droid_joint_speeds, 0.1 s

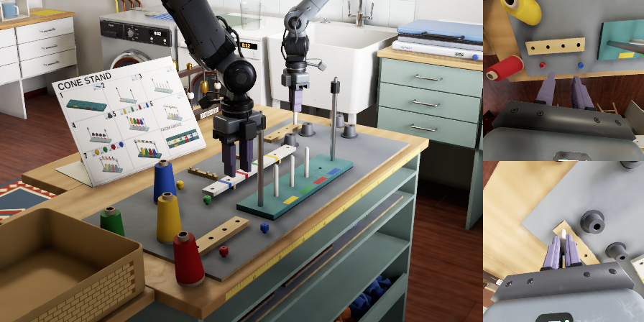R joints 62 39 -115 55 -43 4 53, 481 -409 80, 0 0 -100, -87 50 0, 12. L joints 61 73 -122 128 -40 -40 -66, 181 318 185, 0 0 -100, -25 -97 0, 33. Torso joints 711. Base. Camera -615 1397 742, 55 -75 -37, -81 -59 -1

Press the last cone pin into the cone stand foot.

[0.00, 0.00, 0.00, 0.00, 0.00, 0.00, 0.00, 1.00, 0.00, 0.00, 0.00, 0.00, 0.00, 0.00, 0.00, 0.65, 0.000, 0.000, 0.000, 0.00]
